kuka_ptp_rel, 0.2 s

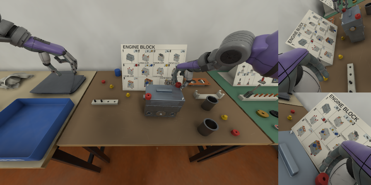R joints 147 61 -118 114 82 -46 30, 532 -192 977, 1 2 -100, 89 46 2, 30, tips 15 24 124, 24 69 125, 6 69 125, -10 40 66. L joints 127 67 -82 83 116 -77 -44, 537 322 1042, 0 0 -100, -50 86 0, 38, tips 15 -21 124, 23 -73 126, 7 -74 125, -10 -40 66. Torso joints 382. Base. Head 0 45. Camera 182 0 1264, 71 0 -71, 0 -100 0

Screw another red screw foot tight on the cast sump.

R: PTP_REL {A1 -3.78, A2 -0.11, A3 3.55, A4 -6.85, A5 18.67, A6 -0.14, A7 -31.25}
R: GRIP(29.6)
L: PTP_REL {A1 -0.10, A2 0.00, A3 -0.03, A4 -0.04, A5 0.01, A6 0.06, A7 -0.08}
